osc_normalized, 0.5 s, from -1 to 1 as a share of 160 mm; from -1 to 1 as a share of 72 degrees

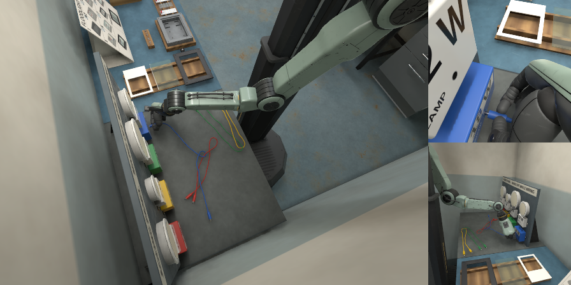R -54 -615 38, 34 -42 -84, -94 -8 -34, 0, tips 22 42 129, 25 66 130, 8 54 76, -14 52 67. Base. Camera 431 -509 946, -35 15 -92, 24 97 7

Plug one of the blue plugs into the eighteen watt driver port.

[0.003, -0.019, -0.004, 0.001, 0.000, 0.003, 0.99, 0.000, 0.017, -0.010, -0.001, -0.016, -0.010, 0.000, 0.000, 0.000, 0.000, 0.000, 0.000, 0.000, 0.000, 0.000]
